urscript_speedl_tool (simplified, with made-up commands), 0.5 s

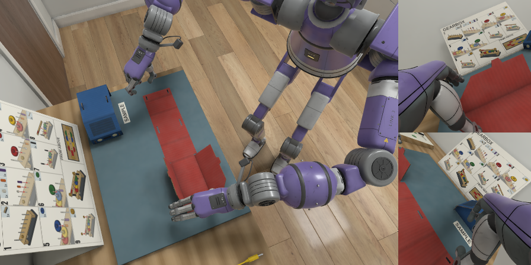R -198 766 583, -7 99 -8, -64 -11 -76, 34, tips 15 13 109, 15 81 110, 6 43 74, -10 40 66. L -36 825 216, -48 87 9, 84 43 33, 93, tips 17 2 124, 21 -106 124, 4 -106 125, -13 -107 122. Base. Camera 1671, -1 88 48, 100 2 0

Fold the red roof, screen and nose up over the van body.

right: speedl(in_tool([-0.011, -0.013, 0.033, 0.01, 0.00, -0.05]), a=5)
right: rq_move(165)
right: set_thumb([0.000, 0.000, 0.000])
right: set_index([0.000, 0.000, 0.000])
right: set_middle([0.000, 0.000, 0.000])
right: set_ring([0.000, 0.000, 0.000])
left: speedl(in_tool([0.000, 0.000, 0.000, 0.00, 0.00, 0.00]), a=5)
left: rq_move(0)
left: set_thumb([0.000, 0.000, 0.000])
left: set_index([0.000, 0.000, 0.000])
left: set_middle([0.000, 0.000, 0.000])
left: set_ring([0.000, 0.000, 0.000])
set_base([0.000, 0.000, 0.000])
